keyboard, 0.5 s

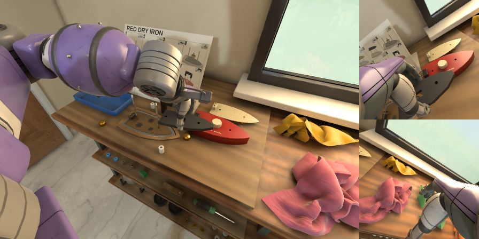R 382 240 49, 0 100 0, 65 0 76, 96, tips 15 -12 123, 21 106 124, 4 106 125, -13 107 122. L 14 313 340, 0 100 1, -32 1 -95, 52, tips 15 -12 124, 24 -79 125, 7 -79 125, -10 -43 56. Base. Head 41 43. Camera 458, 0 68 73, 100 0 0

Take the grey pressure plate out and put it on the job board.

L> d32 f68 s25 q4 x15
